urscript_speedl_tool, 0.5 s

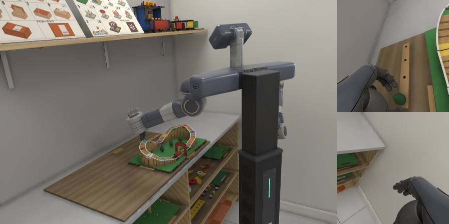R 633 552 1724, 1 100 0, 10 0 99, 96, tips 15 -12 123, 21 106 124, 4 106 125, -13 107 122, -28 104 102. L -223 656 1659, 0 100 0, -3 0 -100, 39, tips 15 -20 124, 23 -74 125, 6 -74 125, -10 -40 66, -21 -39 60. Base. Camera 725, -2 28 96, 100 8 0

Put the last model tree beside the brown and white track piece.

speedl(in_tool([0.000, 0.000, 0.000, 0.00, 0.00, 0.00]), a=5) # right
rq_move(0) # right
set_thumb([0.000, 0.000, 0.000]) # right
set_index([0.000, 0.000, 0.000]) # right
set_middle([0.000, 0.000, 0.000]) # right
set_ring([0.000, 0.000, 0.000]) # right
set_little([0.000, 0.000, 0.000]) # right
speedl(in_tool([0.000, 0.001, 0.037, 0.00, 0.00, 0.00]), a=5) # left
rq_move(241) # left
set_thumb([0.000, -0.021, 0.002]) # left
set_index([0.000, 0.026, 0.001]) # left
set_middle([0.000, 0.027, 0.000]) # left
set_ring([0.000, 0.000, 0.000]) # left
set_little([0.000, 0.000, 0.000]) # left
set_base([0.000, 0.000, 0.000])
